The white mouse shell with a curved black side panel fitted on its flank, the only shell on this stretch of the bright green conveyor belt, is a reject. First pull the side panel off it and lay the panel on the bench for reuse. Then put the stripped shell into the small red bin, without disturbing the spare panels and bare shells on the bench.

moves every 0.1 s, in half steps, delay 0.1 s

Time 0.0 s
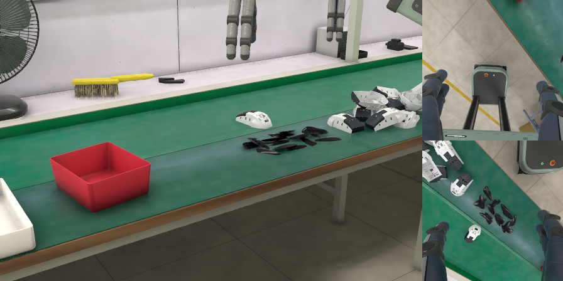C522 R580563604500600500480500402126t500425646i512574647m488574647e592510584 L515548484500600500520500598126t500575645i512426647m488426647e534497471

R499498499 L499498499
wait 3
R501498499
hold
L501500499
hold
hold
R497500500t500501500i500499500m500499500 Lt500499500i500501500m500501500
R488512508501506501500t500512500i500488500m500488500 Lt500488500i500512500m500512500
R475530518503512503500
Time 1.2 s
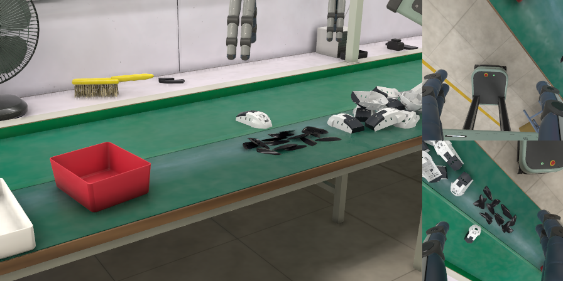C522 R579563604500600500479500402126t500426646i512573647m488573647e592511584 L515548484500600500520500598126t500574646i512427647m488427647e534497472

R458554534505520507500t500511499i500489499m500489499 L499498499t500489500i500511500m500511500
R443576548506526508500t500507499i500490499m500490499 Lt500493499i500511499m500511499
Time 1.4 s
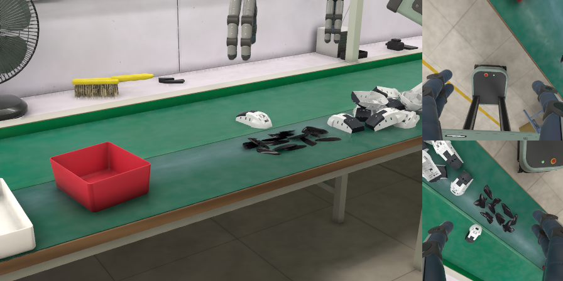C522 R577566605499600501476501403110t500436646i512563647m488563647e590514585 L515548484500600500520500598110t500564646i512437647m488437647e534497472

R432590557506532511500t500506500i500491500m500491500 Lt500494500i500510500m500510500
R426596560506534511500t500506500i500495500m500495500 Lt500494500i500504500m500504500
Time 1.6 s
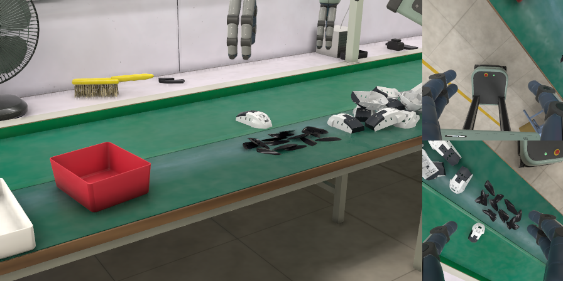C522 R573572609497600502469501405100t500440645i512557646m488557646e586520589 L515548484500600500520500598101t500560646i512443647m488443647e534497472

R424600563508536512500t500506500i500496500m500496500 Lt500494500i500504500m500504500
R424600563508536512500t500501501i500494500m500494500 Lt500502500i500503500m500503500
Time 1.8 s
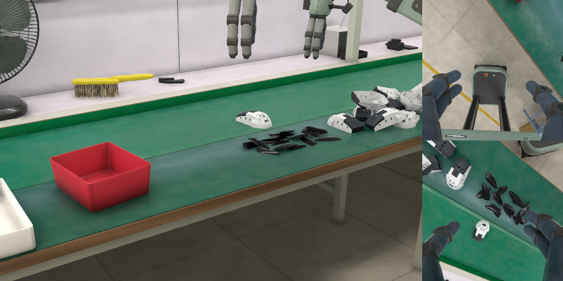C522 R567580615494600504459501409093t500443646i512554647m488554647e582526592 L515548484500600500520500598094t500557646i512446647m488446647e534497472

R424602563508536512500t500499500i500498500m500498500 Lt500493501i500511500m500511500
R424600563508536512500t500499500i500498500m500498500 Lt500497500i500501500m500501500
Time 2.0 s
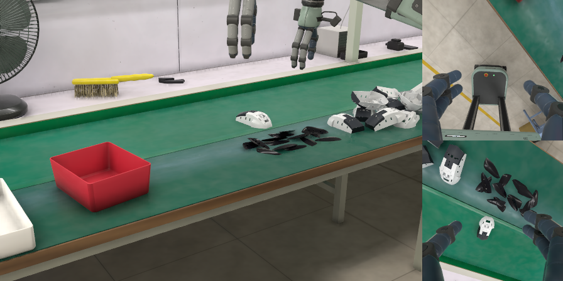C522 R560589620492599507450502413089t500444646i512551647m488551647e578533596 L515548484500600500520500598092t500557646i512448647m488448647e534497471

R424602563508536512500t500511500i500493500m500493500 Lt500493500i500504500m500504500
R424600563509536511500t500503500i500501500m500501500 Lt500500499i500496500m500496500
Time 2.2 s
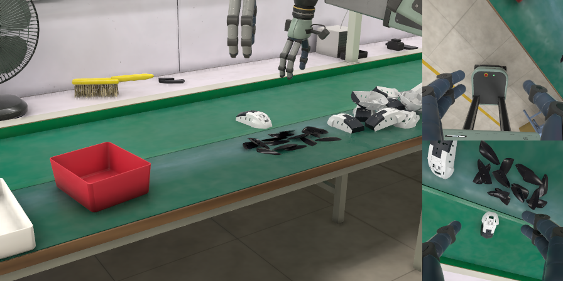C522 R554597625489599509442502419089t500444646i512550647m488550647e573540600 L515548484500600500520500598084t500552646i512452647m488452647e534497472

R425598561509536511500
R429590557509534511500
